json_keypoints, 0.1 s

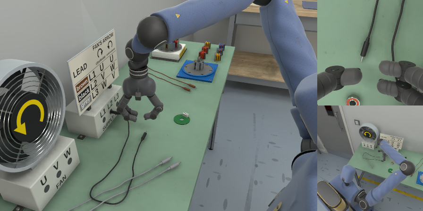R 652 -33 920, 1 1 -100, 83 56 1, 22, tips 0 -23 159, 15 21 160, -15 21 160. Base. Camera 121 551 1517, 50 -65 -57, -80 -60 -1
{"arm": {"points": [650.4, -34.1, 1039.6, 634.3, -45.1, 919.4, 668.8, -21.6, 919.8], "thumb": [0.0, -22.9, 158.6], "index": [15.2, 21.4, 159.9], "middle": [-15.2, 21.2, 159.7]}, "base": [0.0, 0.0, 0.000]}

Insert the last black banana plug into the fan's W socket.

{"arm": {"points": [638.0, -35.8, 1032.1, 620.0, -43.2, 911.9, 657.8, -26.0, 912.4], "thumb": [0.0, -23.4, 159.1], "index": [15.2, 21.1, 160.0], "middle": [-15.2, 21.1, 159.8]}}
